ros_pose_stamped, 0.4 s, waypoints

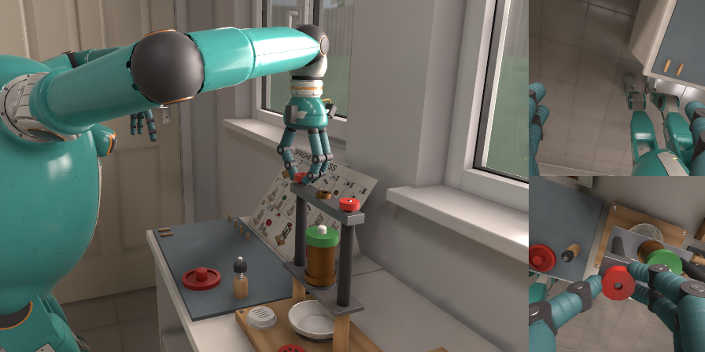R 412 -473 307, -1 0 -100, 18 -98 0, 21, tips 0 -20 145, 12 17 146, -12 18 146. L 357 234 288, 0 0 -100, 0 -100 0, 126, tips 0 75 145, 12 -74 147, -12 -74 147. Base. Camera -100 -1084 521, 55 79 -27, 82 -57 1
right_pose: {position: {x: 0.4121, y: -0.4734, z: 0.3071}, orientation: {x: 0.996, y: 0.089, z: -0.007, w: 0.001}}
right_gripper: {position: 0.0210}
right_thumb: {thumb_x: 0.0000, thumb_y: -0.0203, thumb_z: 0.1446}
right_index: {index_x: 0.0115, index_y: 0.0174, index_z: 0.1458}
right_middle: {middle_x: -0.0115, middle_y: 0.0183, middle_z: 0.1462}
left_pose: {position: {x: 0.3575, y: 0.2343, z: 0.2875}, orientation: {x: 1.000, y: 0.001, z: 0.000, w: 0.002}}
left_gripper: {position: 0.1261}
left_thumb: {thumb_x: 0.0000, thumb_y: 0.0751, thumb_z: 0.1454}
left_index: {index_x: 0.0115, index_y: -0.0741, index_z: 0.1465}
left_middle: {middle_x: -0.0115, middle_y: -0.0741, middle_z: 0.1465}
base: {forward: 0.0000, left: 0.0000, turn_left: 0.000}

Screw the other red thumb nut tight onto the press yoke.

right_pose: {position: {x: 0.4149, y: -0.4739, z: 0.3069}, orientation: {x: 0.935, y: -0.356, z: -0.004, w: 0.005}}
right_gripper: {position: 0.0059}
right_thumb: {thumb_x: 0.0000, thumb_y: 0.0073, thumb_z: 0.1318}
right_index: {index_x: 0.0115, index_y: -0.0031, index_z: 0.1371}
right_middle: {middle_x: -0.0115, middle_y: -0.0058, middle_z: 0.1363}
left_pose: {position: {x: 0.3576, y: 0.2343, z: 0.2875}, orientation: {x: 1.000, y: 0.001, z: 0.000, w: 0.002}}
